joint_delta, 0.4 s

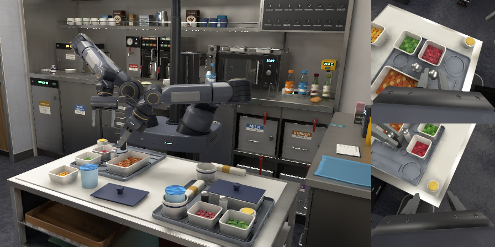R joints 73 30 96 140 107 -47 45, 353 -169 93, 40 18 -90, 41 -91 0, 69. L joints 33 63 73 104 112 -55 -14, 482 8 78, 14 -53 -84, -97 -25 0, 21. Torso joints 522. Base. Camera 1530 688 491, -90 -36 -26, -38 93 2

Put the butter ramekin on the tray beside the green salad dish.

R500500500500500499501500 L501502496502495505502495
